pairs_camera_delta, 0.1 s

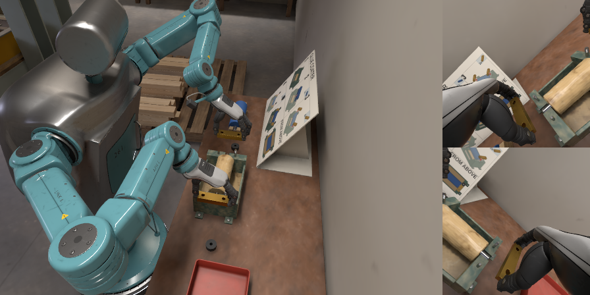R -23 131 790, -2 73 68, 98 15 -13, 78, tips 15 3 125, 24 97 127, 7 96 125. L 28 -47 979, -3 73 68, -98 -15 13, 77, tips 15 -3 125, 24 -96 126, 6 -95 125. Base. Camera 767, 2 -73 -68

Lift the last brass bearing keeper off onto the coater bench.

R: position x=-3 y=+36 z=+16 rotation rx=-0.1 ry=+0.0 rz=+0.1 grip=-14 thumb thumb_x=+3 thumb_y=+46 thumb_z=-9 index index_x=-1 index_y=-19 index_z=+2 middle middle_x=+0 middle_y=-25 middle_z=-3 | L: position x=+2 y=+17 z=+36 rotation rx=+0.2 ry=-0.1 rz=+0.0 grip=-15 thumb thumb_x=+2 thumb_y=-46 thumb_z=-8 index index_x=-1 index_y=+21 index_z=+1 middle middle_x=-1 middle_y=+26 middle_z=-4
